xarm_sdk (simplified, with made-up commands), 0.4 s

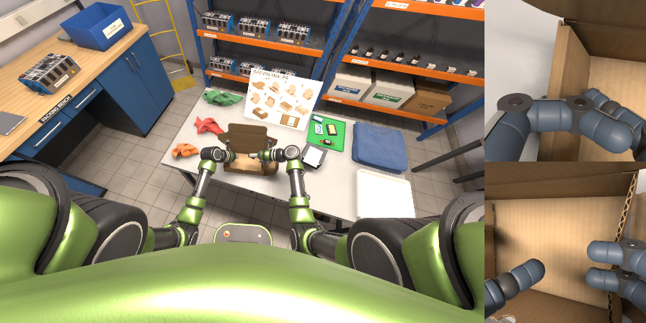R 519 -49 68, 30 38 -87, 7 -92 -38, 31, tips 0 -24 130, 12 25 131, -12 23 131. L 538 118 46, 48 11 -87, 1 -99 -12, 3, tips 0 23 145, 12 23 92, -12 -16 147. Base. Camera 88 4 873, 45 3 -89, 6 -100 0
right.set_servo_cartesian([518.6, -49.4, 67.6, -156.5, -17.6, -2.9])
right.set_gripper_position(207)
right.move_thumb(0.0, -24.2, 129.7)
right.move_index(11.5, 24.5, 131.3)
right.move_middle(-11.5, 22.7, 130.5)
left.set_servo_cartesian([537.6, 117.7, 45.9, -171.9, -28.8, -3.2])
left.set_gripper_position(17)
left.move_thumb(0.0, 23.2, 144.8)
left.move_index(11.5, 23.0, 92.3)
left.move_middle(-11.5, -15.8, 147.4)
base.move(0.0, 0.0, 0.0)

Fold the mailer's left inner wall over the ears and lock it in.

right.set_servo_cartesian([519.5, -49.3, 60.6, -155.9, -16.9, -3.1])
right.set_gripper_position(227)
right.move_thumb(0.0, -24.4, 128.9)
right.move_index(11.5, 28.6, 133.3)
right.move_middle(-11.5, 24.3, 131.7)
left.set_servo_cartesian([537.4, 121.1, 48.0, -172.2, -28.0, -3.0])
left.set_gripper_position(1)
left.move_thumb(0.0, 20.2, 143.8)
left.move_index(11.5, 15.3, 109.7)
left.move_middle(-11.5, 1.0, 143.2)
base.move(0.0, -0.2, 0.0)
